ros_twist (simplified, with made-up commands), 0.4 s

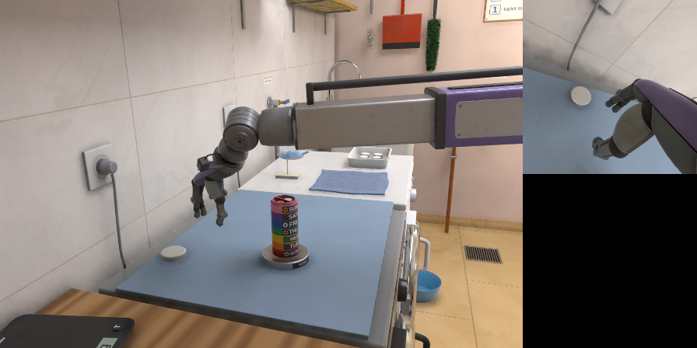R 776 318 963, 0 0 -100, 98 -18 0, 56, tips 16 13 122, 24 85 123, 6 83 123, -9 31 77, -18 32 69. Base. Camera 162 930 1307, 58 -76 -28, -80 -60 -4

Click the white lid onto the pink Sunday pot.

twist: {linear: {x: 0.142, y: 0.074, z: -0.110}, angular: {x: 0.00, y: 0.00, z: 0.00}}
gripper: {position: 0.065}
thumb: {thumb_x: 0.000, thumb_y: 0.000, thumb_z: 0.000}
index: {index_x: -0.003, index_y: 0.000, index_z: 0.000}
middle: {middle_x: 0.000, middle_y: 0.000, middle_z: 0.000}
ring: {ring_x: 0.000, ring_y: 0.000, ring_z: 0.000}
little: {little_x: 0.000, little_y: 0.000, little_z: 0.000}
cmd_vel: {linear: {x: 0.000, y: 0.000}, angular: {z: 0.000}}
